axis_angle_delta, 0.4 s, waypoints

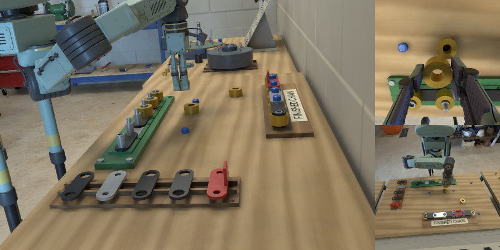R 594 119 91, 1 1 -100, 11 -99 0, 43. Base. Camera 933 -1031 380, -26 90 -33, 96 25 -9

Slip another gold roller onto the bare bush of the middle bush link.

position: -6.7 -15.3 1.9; rotation: -0.53 0.85 0.06 0.5; gripper: 3.2
